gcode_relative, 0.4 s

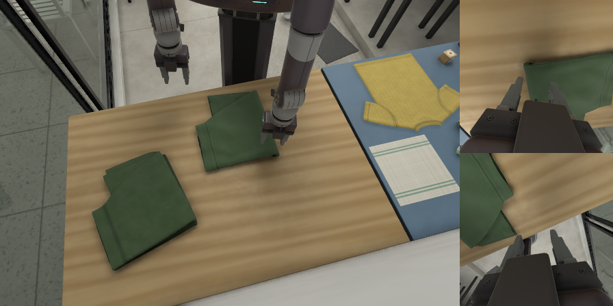R 329 -163 162, 2 -4 -100, 17 -98 4, 56. L 447 182 76, 2 -6 -100, 12 -99 6, 54. Base. Camera 898 134 841, -44 -9 -89, -20 98 -1

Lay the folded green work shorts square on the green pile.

T1 G91 G1 X-12.5 Y81.8 Z-19.9 A-1.2 B-0.4 C6.3 S51.8
T2 G91 G1 X-1.7 Y2.3 Z-7.8 A-2.1 B-0.5 C5.0 S54.5
